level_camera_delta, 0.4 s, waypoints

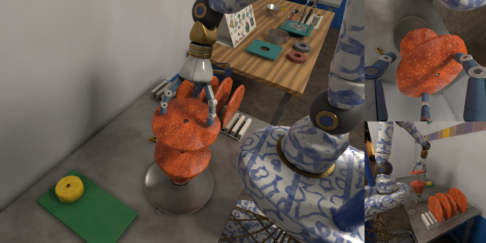R 51 443 484, -9 94 -34, -26 -35 -90, 130, tips 0 -73 147, 63 37 147, -63 37 147. Base. Camera 767, 5 71 70, 100 -7 0

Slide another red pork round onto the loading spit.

R498498496510500497501t500500500i500500500m500500500 B500500500
